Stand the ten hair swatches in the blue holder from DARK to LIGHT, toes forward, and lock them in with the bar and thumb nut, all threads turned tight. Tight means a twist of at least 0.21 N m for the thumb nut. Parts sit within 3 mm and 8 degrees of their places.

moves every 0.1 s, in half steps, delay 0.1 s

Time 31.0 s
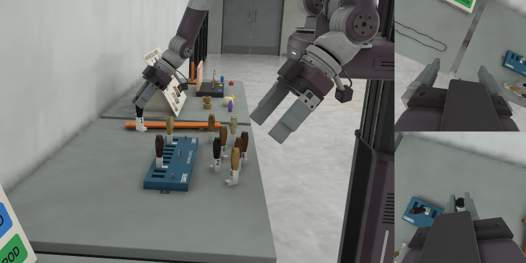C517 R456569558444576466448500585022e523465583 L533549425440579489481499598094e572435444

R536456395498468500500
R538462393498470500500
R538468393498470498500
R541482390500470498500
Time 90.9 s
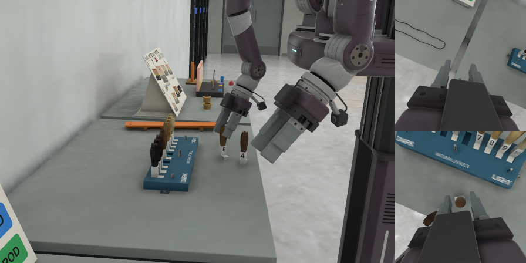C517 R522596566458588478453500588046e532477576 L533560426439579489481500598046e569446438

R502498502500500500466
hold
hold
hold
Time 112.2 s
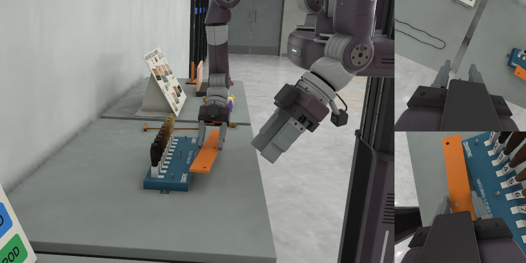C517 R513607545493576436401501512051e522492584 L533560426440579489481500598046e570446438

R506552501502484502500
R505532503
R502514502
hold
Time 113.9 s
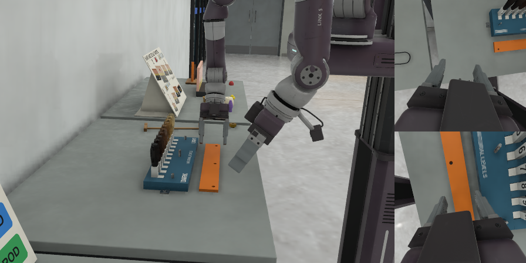C517 R516606582497592462400500507067e522484602 L524577454456587522544500590068e551457441

R510498594530500496500 L487532558496536491500
R508498572528500497500 L487530558495538493500
R504498540520500498500 L489532557495538493500
R503498514 L489532555495538493500
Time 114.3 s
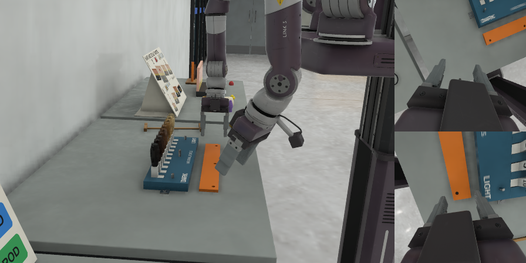C517 R517606594498597477400500508067e524480607 L521584466469591529567500574068e539462447

L489532555493538495500
R502500502 L489530555493538495500
L489530555493536495500
L486530554493536495500
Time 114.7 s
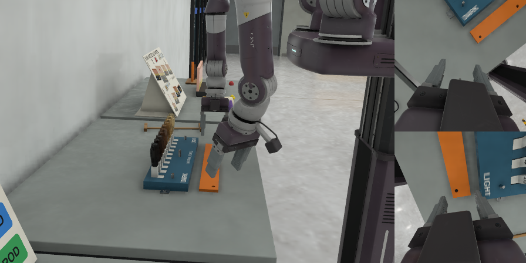C517 R517606595499597478400500508067e524480607 L518591476480593531583500556068e529468458

L486530554493538497500
L488532553491538498500
L488532553491538498500
L488530551491538498500
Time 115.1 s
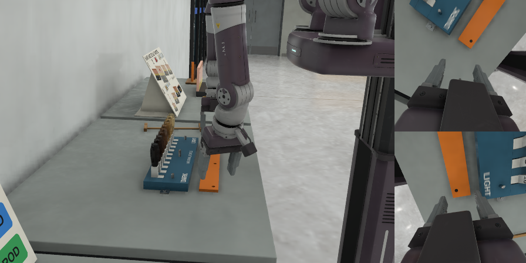C517 R517606595499597478400500508067e524480606 L514598488491595530595500530068e520474471

L488530551492538500500
L485530550492536500500
L487528545492536500500
L489524539492534502500
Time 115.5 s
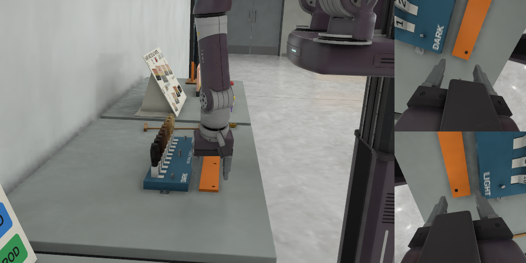C517 R517606595499597478400500508067e524480606 L511605498500597524600500502068e514480485

L494514524496522501500
hold
L502498500
hold
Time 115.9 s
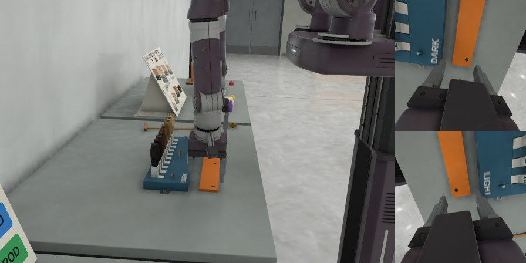C517 R517606595499597478400500508067e524480607 L510607501502597522600500492068e512481489

hold
hold
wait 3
L504498499
hold
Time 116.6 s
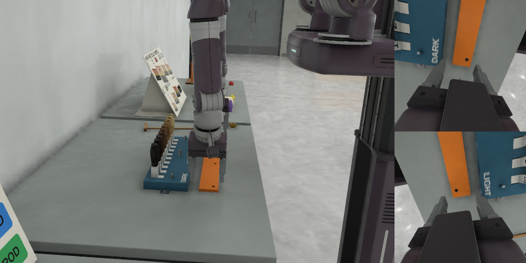C517 R517606595499597478400500508067e524480607 L510607501502597523600500493068e512481489

L504498499
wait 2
R500516500500498500500 L507512496
R496532503 L511526494500498500500
R498534502 L507532495
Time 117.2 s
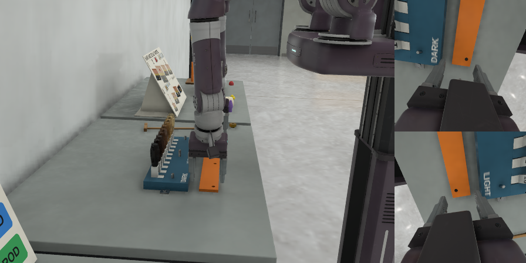C517 R517608595499597478400501507067e523484607 L511609501502597523600500493068e513484488

R498528500 L504528497
R500522500 L502522500
R502514500 L502514500
R502506502 L502506500
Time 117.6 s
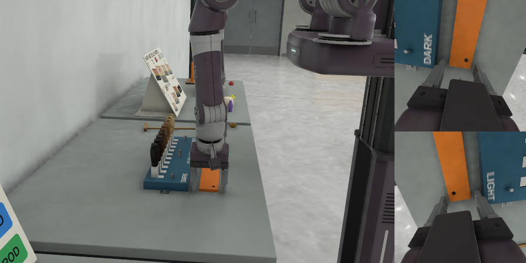C517 R516614595499597478400501507067e523489607 L511615500502597523600499494068e513489488

hold
hold
R502500500500500500473 L502502500498500500473
hold
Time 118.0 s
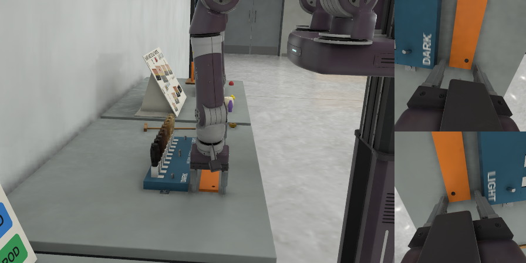C517 R516615595499597478400500507067e523489607 L511615500501597523600500493063e513489488

hold
hold
hold
hold
R504476499 L504478501
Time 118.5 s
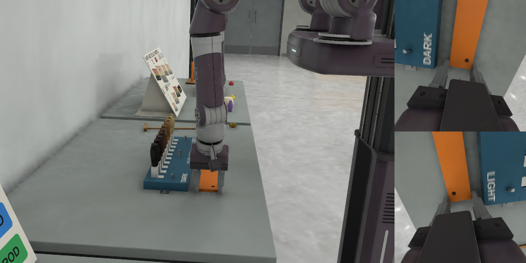C517 R516615595498597477400500507052e523489607 L511615500501598522600500494051e513489488

R500452500 L500452502
R484436501 L482436504
R468436502 L466438505
R445456503 L444456507502500498500
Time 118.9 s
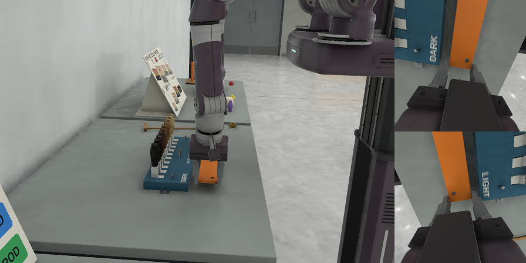C517 R514605596498597478400500507052e521478607 L508605500501598522600501494051e512478489

R427480504 L428480508502502498500
R424496505 L425496511
R427500504500500500500 L429502510
R445502503 L446502507
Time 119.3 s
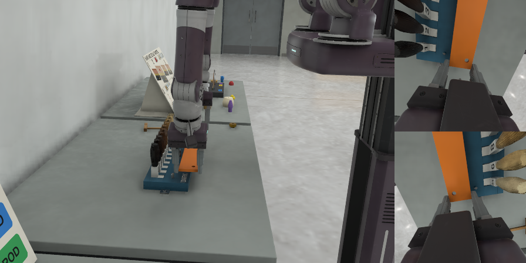C517 R497601597499597478400501507052e516478606 L491602502502597522600500493051e508478491

R465502501 L464502503500502500500
R484502499 L482500504
R494500499 L495500503
hold
